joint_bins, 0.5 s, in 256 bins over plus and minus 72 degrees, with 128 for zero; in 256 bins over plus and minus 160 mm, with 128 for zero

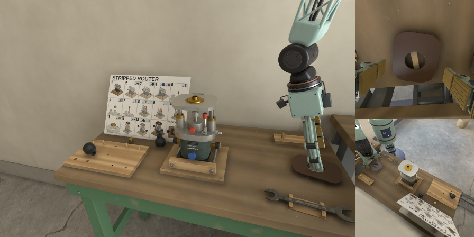R joints 20 48 119 -23 32 -15, 538 -264 830, -33 -10 -94, 27 -96 0, 128. Torso joints 162. Base. Camera 397 441 1276, 70 -55 -45, -64 -76 -6

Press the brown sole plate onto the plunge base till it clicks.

129 132 130 123 123 132 185 128 128 128 128
